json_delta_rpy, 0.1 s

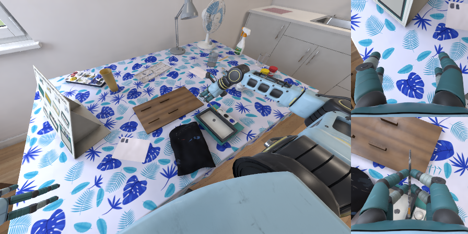R 499 -400 107, 46 25 -85, 49 -87 1, 0, tips 19 -7 130, 19 9 130, -19 8 130, -19 -9 131. L 351 360 122, 46 -21 -86, -42 -91 0, 112, tips 19 66 131, 19 -66 131, -19 -66 131, -19 66 131. Base. Head -26 52. Camera 120 -34 566, 55 -27 -79, -44 -90 0

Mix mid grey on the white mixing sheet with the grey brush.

{"right": {"position": {"x": -4.5, "y": 8.7, "z": -4.8}}}
